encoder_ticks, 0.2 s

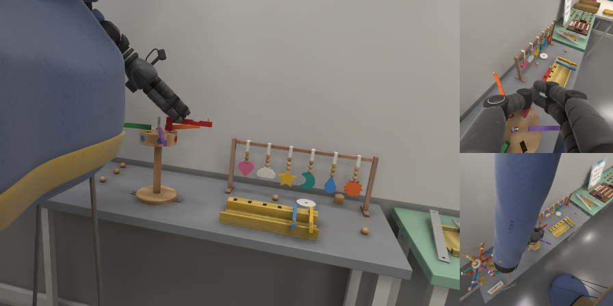R joints 122 -16 -137 114 -76 11 -5, 653 -59 259, 33 -66 -68, -89 -46 2, 0, tips 0 -6 174, 15 3 175, -15 5 176. Torso joints 776. Base. Camera -210 -390 404, 94 20 -26, 23 -97 9
3441,1868,487,3349,1178,2169,1989,0,0,-6,174,15,3,175,-15,5,176,776,0,0,2048

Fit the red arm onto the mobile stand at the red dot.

3440,1868,486,3353,1178,2161,2000,0,0,10,165,15,-8,170,-15,-8,170,776,0,0,2048
